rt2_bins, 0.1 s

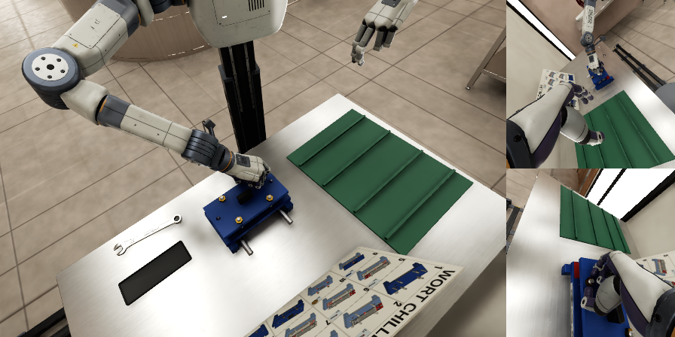R 476 -116 84, 0 0 -100, 17 98 0, 13, tips 17 27 107, 18 67 108, 6 43 74, -10 40 66, -22 39 58. L 388 243 347, 0 0 -100, -37 93 0, 70, tips 15 -5 125, 24 -89 125, 6 -89 125, -10 -40 66, -22 -40 59. Base. Camera 898 -171 745, -57 9 -82, 29 95 -10

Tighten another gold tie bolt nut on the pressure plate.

0 128 128 128 128 128 151 221 128 128 128 128 128 128 128 128 128 128 128 128 128 128 128 128 128 128 128 128 128 68 128 128 128 128 128 128 128 128 128 128 128 128 128 128 128 128 128 128
